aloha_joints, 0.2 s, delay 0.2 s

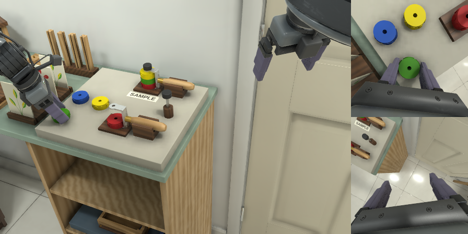R joints -43 71 34 110 -65 -6 -124, 364 -490 1148, 31 20 -93, 61 -79 3, 94. L joints 42 38 -104 100 -16 -41 -105, 327 91 911, 28 -26 -92, -69 -73 0, 49. Torso joints 689. Base. Camera -272 -550 1514, 71 34 -62, 39 -92 -5
[0.737, 0.672, -1.824, 1.751, -0.281, -0.720, -1.833, 0.52, -0.754, 1.241, 0.595, 1.927, -1.140, -0.110, -2.167, 1.00, 0.689, 0.000, 0.000, 0.000]

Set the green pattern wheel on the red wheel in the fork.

[0.766, 0.681, -1.799, 1.809, -0.357, -0.740, -1.805, 0.42, -0.754, 1.242, 0.595, 1.926, -1.141, -0.110, -2.168, 1.00, 0.689, 0.000, 0.000, 0.000]
